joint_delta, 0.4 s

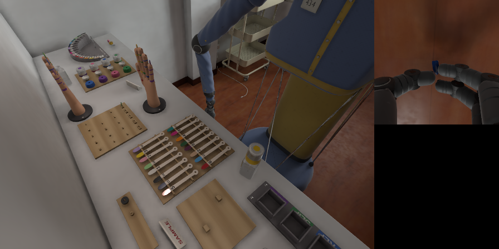R joints 21 44 -133 56 10 -10 -157, 105 -595 34, 0 0 -100, 9 -100 0, 1, tips 0 -14 159, 15 11 160, -15 9 160. Torso joints 614. Base. Camera 853 332 1365, -32 -58 -75, -85 53 -5

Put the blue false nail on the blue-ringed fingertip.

R521527493554500480485499t500501499i500497498m500500500 B500500500
